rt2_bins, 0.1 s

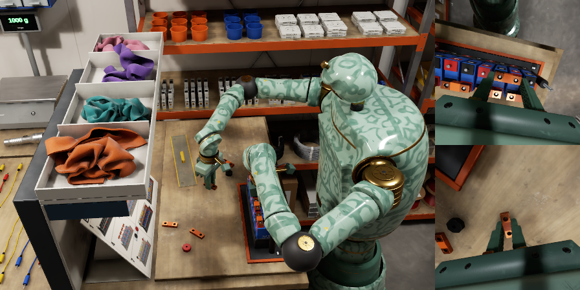R 539 -85 30, -1 -1 -100, 59 80 -1, 15. L 367 149 132, -17 0 -98, 1 100 0, 50. Base. Camera 558 1042 1077, -3 -79 -61, -100 6 -2

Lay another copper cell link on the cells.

0 128 128 137 128 128 126 236 128 128 128 128 128 128 116 128 128 128
